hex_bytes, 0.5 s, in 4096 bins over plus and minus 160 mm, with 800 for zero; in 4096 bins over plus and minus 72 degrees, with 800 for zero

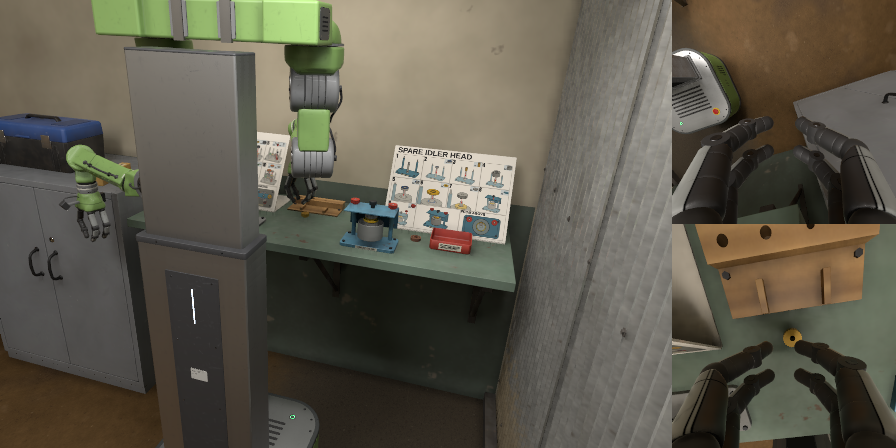R -105 553 1603, 0 100 0, 92 0 -40, 23, tips 18 -19 147, 18 20 147, -18 19 146, -18 -19 147. L -766 638 1407, 0 100 0, -80 0 59, 24, tips 19 20 146, 18 -20 147, -18 -20 147, -18 19 147. Base. Camera 626, 2 37 93, 100 -4 0

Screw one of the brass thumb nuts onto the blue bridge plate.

87F88C8F5801800750D12800800800800800800800800800800800800800800800800800800D08800800800800800800800800800800800800800800800
